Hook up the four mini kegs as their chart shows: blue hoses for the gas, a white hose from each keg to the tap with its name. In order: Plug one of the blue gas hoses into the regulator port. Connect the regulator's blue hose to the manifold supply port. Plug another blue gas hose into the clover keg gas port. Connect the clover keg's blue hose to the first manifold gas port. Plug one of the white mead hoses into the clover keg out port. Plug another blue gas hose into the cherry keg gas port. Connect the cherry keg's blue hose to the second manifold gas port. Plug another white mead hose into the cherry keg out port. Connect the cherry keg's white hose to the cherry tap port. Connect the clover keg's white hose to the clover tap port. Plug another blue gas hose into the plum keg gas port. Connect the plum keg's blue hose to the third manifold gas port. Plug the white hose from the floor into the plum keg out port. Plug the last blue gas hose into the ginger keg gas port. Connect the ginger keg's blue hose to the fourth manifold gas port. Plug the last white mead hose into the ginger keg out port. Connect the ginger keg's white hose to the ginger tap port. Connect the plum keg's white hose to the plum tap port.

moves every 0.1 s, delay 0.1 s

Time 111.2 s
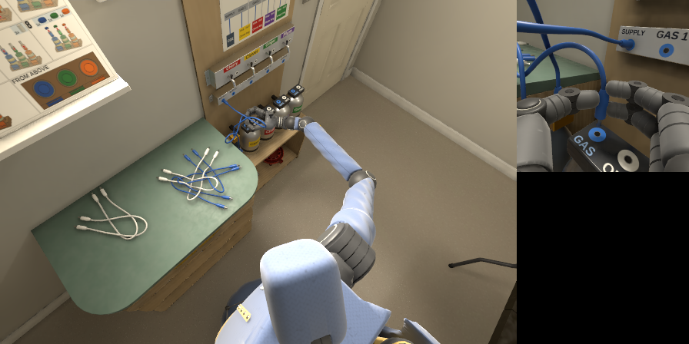C561 R491779492400499510510490599006t500485658i515513660m485514660e627757382

R500499499500500501500
R500501499500500502500
R500503499500500503500
R500503499500500503500
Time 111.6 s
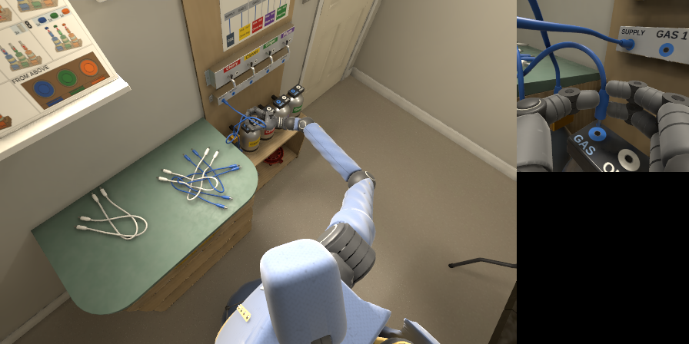C561 R491780492401497510510491599006t500485658i515513660m485514660e625758381

R500503499500500503500
R500502499500500503500
R500503499500500503500
R500503499
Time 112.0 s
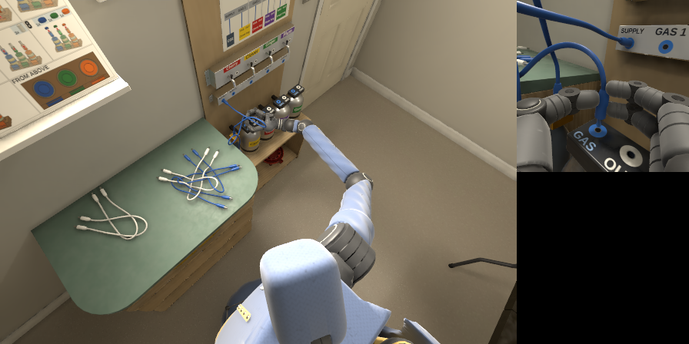C561 R491782492401493510510491599006t500485658i515513660m485514660e623760380

R500503498
R500502499
R500503499
R500503499
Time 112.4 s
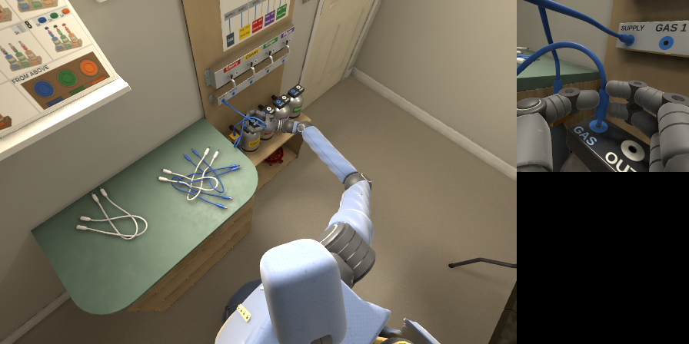C561 R491784492401492510510491599006t500485658i515513660m485514660e623761380

R500503498
R500503499
R500504499
R500498499
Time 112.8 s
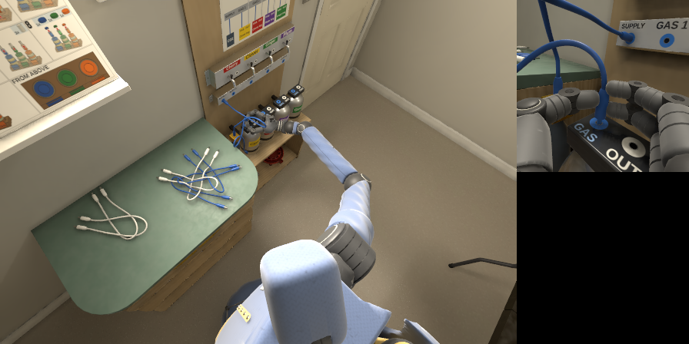C561 R491785492401492510510491599006t500485658i515513660m485514660e622761380

hold
hold
hold
hold
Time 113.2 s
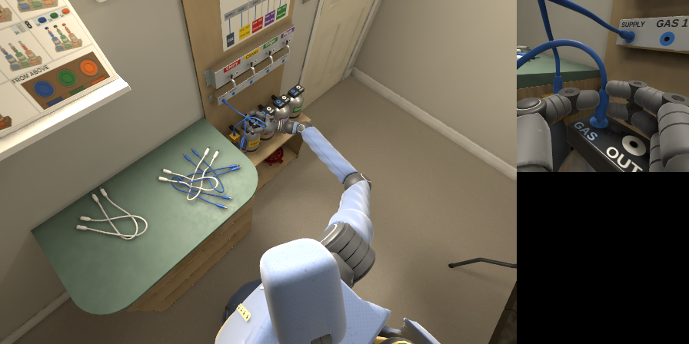C561 R491785492401493510510491599006t500485658i515513660m485514660e622761380

hold
hold
hold
R500499499
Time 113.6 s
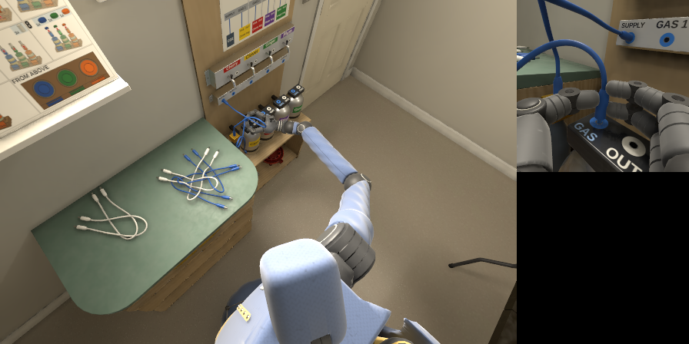C561 R491785492401492510510491599006t500485658i515513660m485514660e623761380

R500501499
R500503499
R501505499t500515491m500486493
R501506498t500517490i500485492m500484492
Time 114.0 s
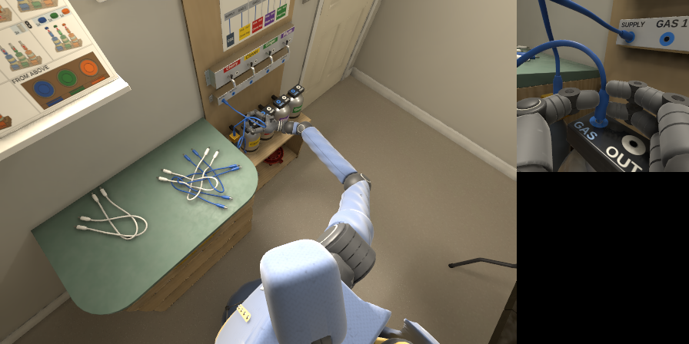C561 R491786493401492510510491599006t500485658i515513660m485514660e622761380

R501506498
R500507498
R500509498m500484491
R500510498
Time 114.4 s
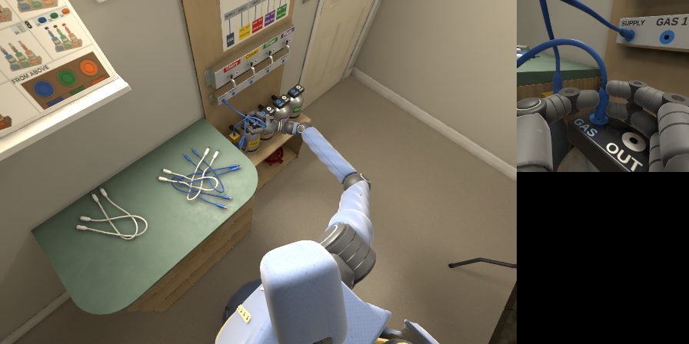C561 R491786493401492510510491599006t500485658i515513660m485514661e622761380

R500511498
hold
hold
hold
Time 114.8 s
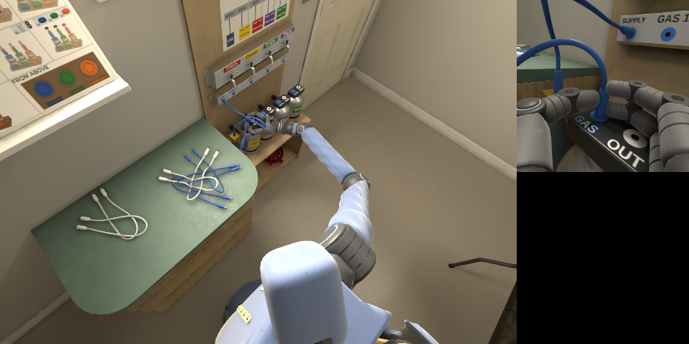C561 R491787492401492510510491599006t500485658i515513660m485514661e621762381

hold
hold
hold
hold
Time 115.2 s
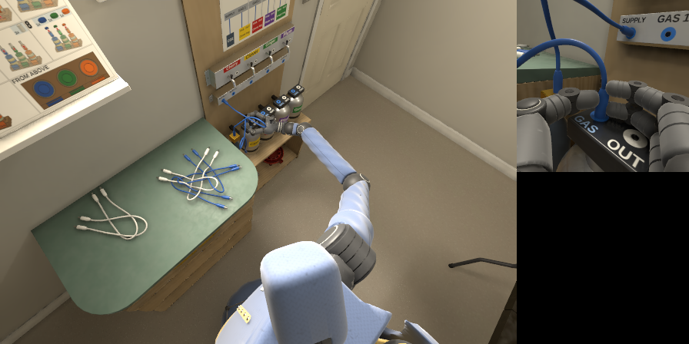C561 R491787492401492510510491599006t500485658i515513660m485514661e621762381

hold
hold
hold
hold
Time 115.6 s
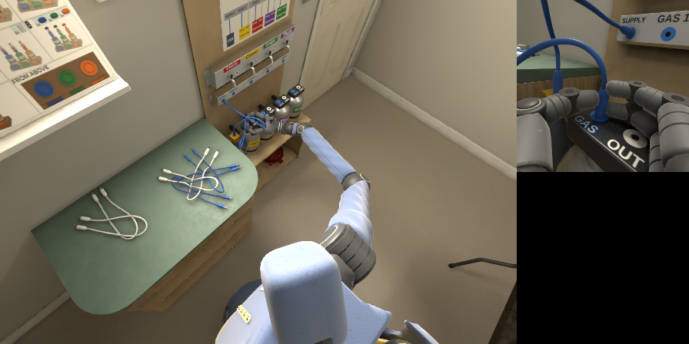C561 R491787492401492510510491599006t500485658i515513660m485514661e621762381

hold
hold
hold
hold
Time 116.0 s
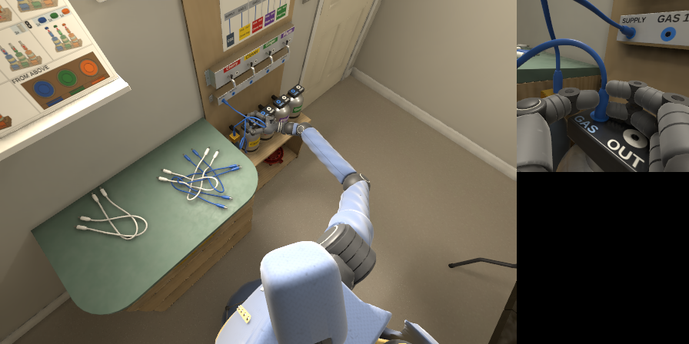C561 R491787492401492510510491599006t500485658i515513660m485514661e621762381

R501504498
R500502498
R500502498499498498500
R500502498499495495500
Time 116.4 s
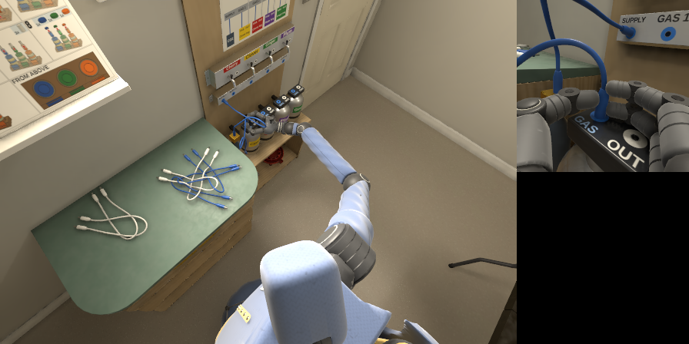C561 R491787492401493509509491599006t500485658i515513660m485514661e622761381

R500502498498492490500
R500502498498489487500
R500502498498489487500
R501502498498490490500
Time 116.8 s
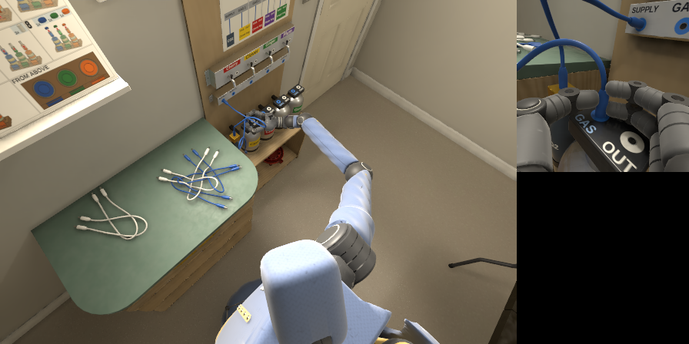C561 R491788492400506498497492600006t500484659i515512659m485514661e621751389

R501502498499490492500
R501503498499490492500
R501503498499491492500t500519488
R501503497498491494500
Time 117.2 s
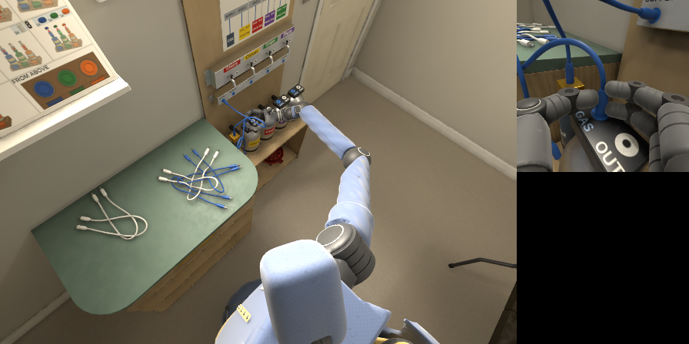C561 R491788492403517483482495598006t500484660i515512659m485513661e615736402

R502503497498491495500
R501504497499492496500
R501503497499492497500
R501503496499492497500
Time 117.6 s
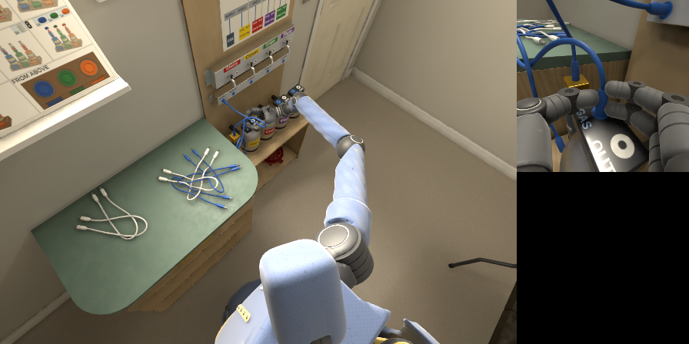C561 R491788492406520474473496596006t500484660i515512659m485514661e608728409

R501503496498492497500
R501503496498492497500
R501503497499492497500
R501502497499492498500
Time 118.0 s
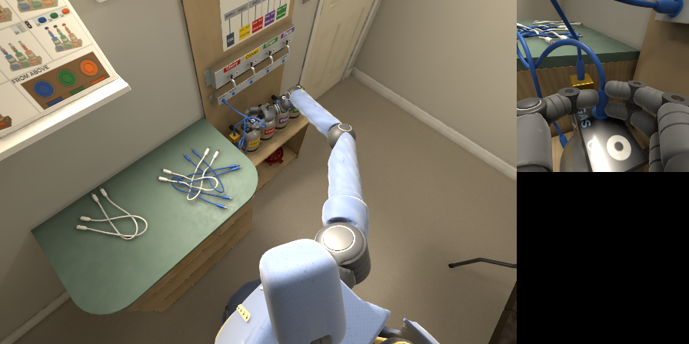C561 R491788492410521462461499592006t500484660i515512659m485514661e592716418

R502502497499492498500t500518488i500487494m500485491
R503501497t500508493i500496498m500494495
Rt500497498i500507501m500505498
Rt500491500i500512502m500509499
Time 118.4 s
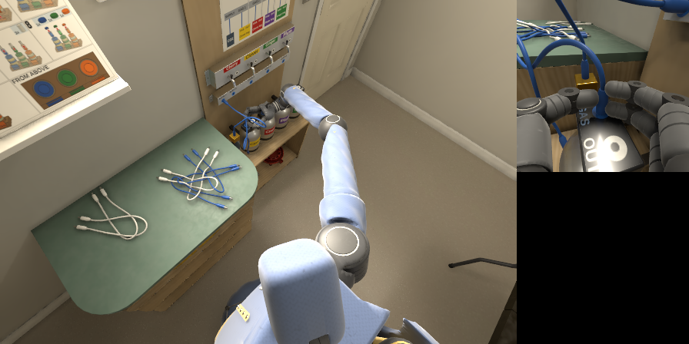C561 R491788492413522456455500589008t500483659i515513659m485515660e585711421

R501500497500499499500t500490501i500513502m500510500
Rt500493500i500508501m500507501
R499497497t500498499i500502500m500502500
R502497498
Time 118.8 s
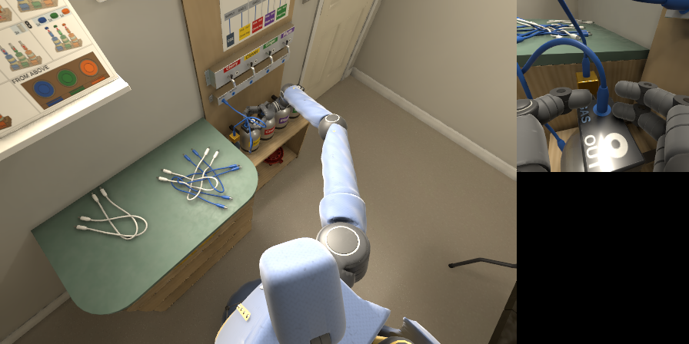C561 R491789492413523455454500589027t500474659i515524661m485524660e584710421

R506495500
R510492502
R517488504501501500500t500498500i500502500m500502500
R526486504503502500500
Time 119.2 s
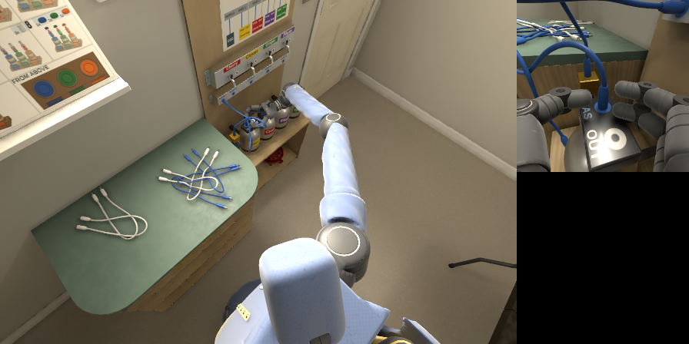C561 R495786494413523456454500589027t500474658i515524661m485524660e586708422

R537487502505503501500
R546489499509505502500
R548490496511506502500
R539492495510505502500e540507484
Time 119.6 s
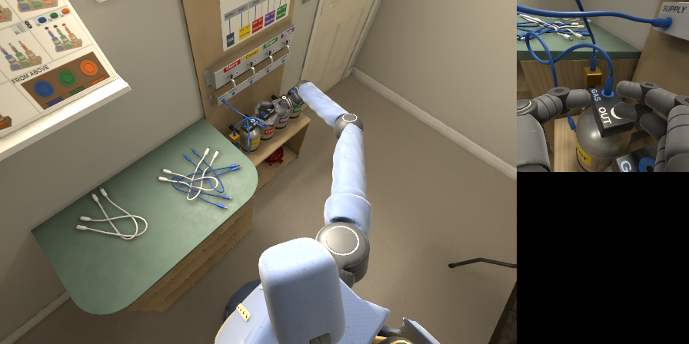C561 R513782495410526464461488591031t500473658i515526661m485526660e606707417

R527494494508504502500e523510488
R520496494506503501500e515511491
R521496494506503501500e517511490
R521496493506503501500e521509488
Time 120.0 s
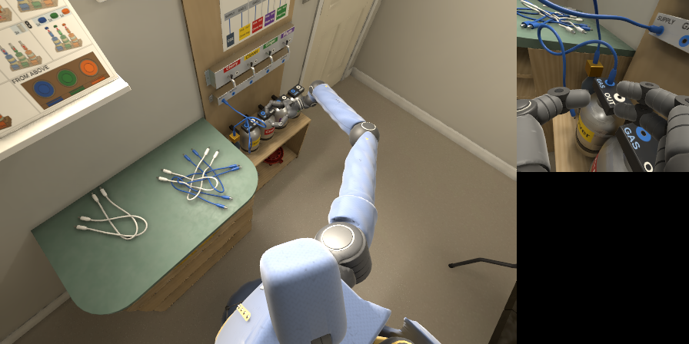C561 R523781495408527472466478591031t500473658i515526661m485526660e618711411

R522495493506503501500e524506486
R521495493506502501500
R520496494506502502500
R520496495506503502500
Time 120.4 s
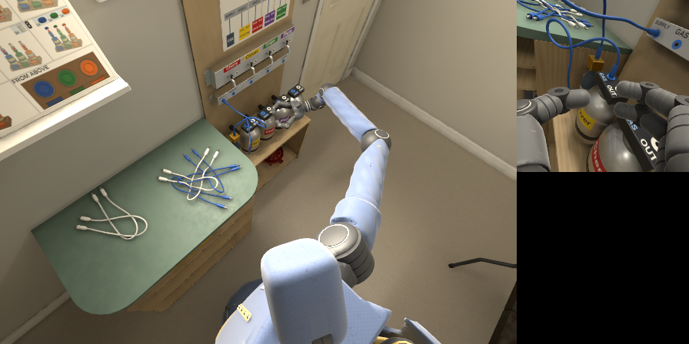C561 R532779494407528477469471590031t500473658i515526661m485526660e627713405

R520497494506503501500
R520496494507503501500
R520496494507502501500e514505488
R521497493507502500500e512507490
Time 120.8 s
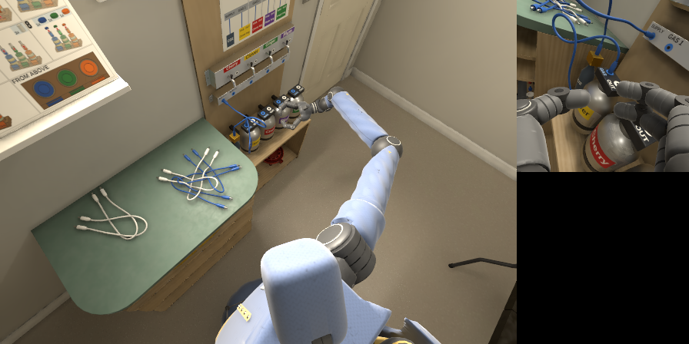C561 R541779493405528484474461588031t500473658i515526661m485526660e640714397

R522500492509500499500e510502491
R523503489512498498500e513496492
R524503489513497498500e515489493
R525504488513496497500e514486492
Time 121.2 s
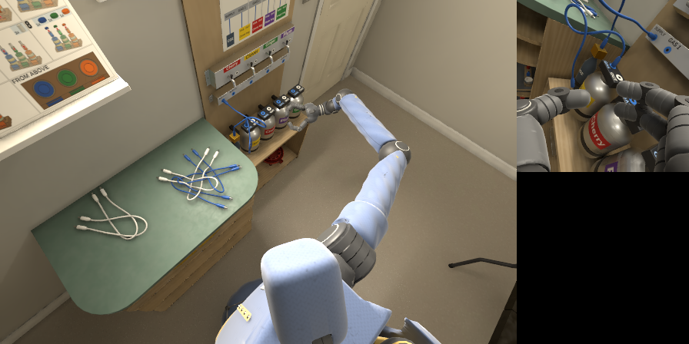C561 R551780491406532487472448580031t500473658i515526661m485526660e647713391

R531511482520490493500
R537522473529483489500
R540528468534477486500
R538531465534473485500
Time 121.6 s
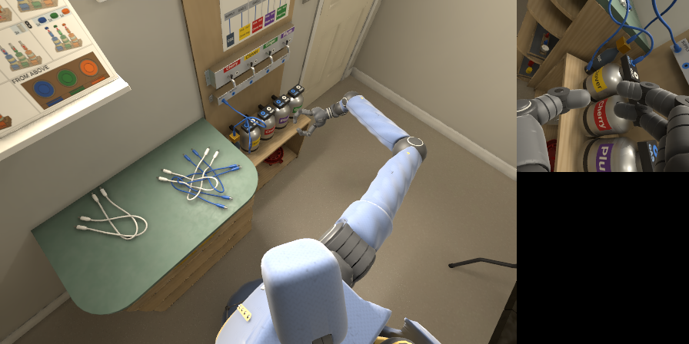C561 R564788485412545484454430555031t500473658i515526661m485526660e653703390

R526527467533473488500
R513523468532475491500
R499520468531477494500e506459496
R484515468533478498500
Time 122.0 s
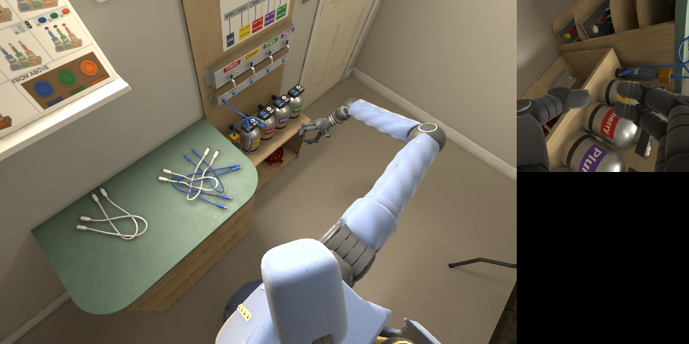C561 R573802471428567482434426492031t500473659i515526661m485526660e657677389

R471514467536477502500
R464515464537476503500
R460515465538476503500
R458516464539475501500
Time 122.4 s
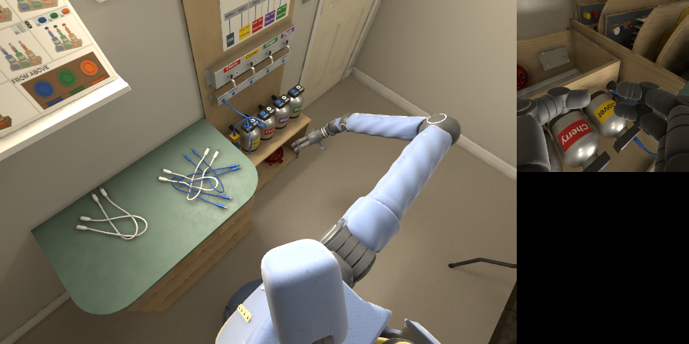C561 R561807459429570492447439441031t500473659i515526661m485526660e658668388

R459515465539476500500
R461514467536477499500
R466513470531480499500
R475510478523485499500
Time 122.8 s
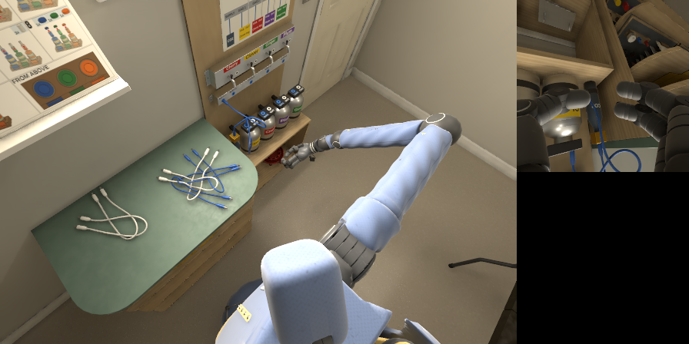C561 R544815444429570506478486403031t500473659i515526661m485526660e658668388

R484505485515491500500
R492501493507496500500
R497500496
R500499499
